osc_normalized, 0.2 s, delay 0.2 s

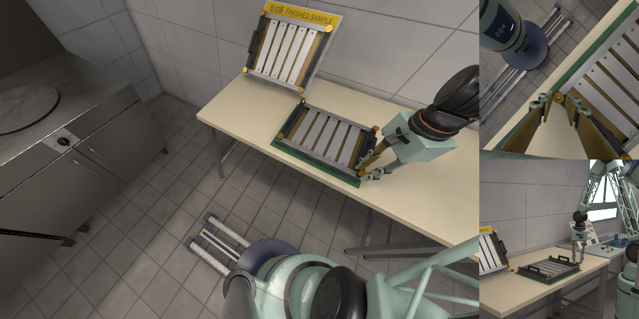R 484 -87 80, 0 0 -100, 91 42 0, 34. Base. Camera 42 236 634, 47 20 -86, 39 -92 0

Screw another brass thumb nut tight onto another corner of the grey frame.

[0.000, 0.000, 0.000, 0.000, 0.000, 0.171, 0.61, 0.000, 0.000, 0.000]
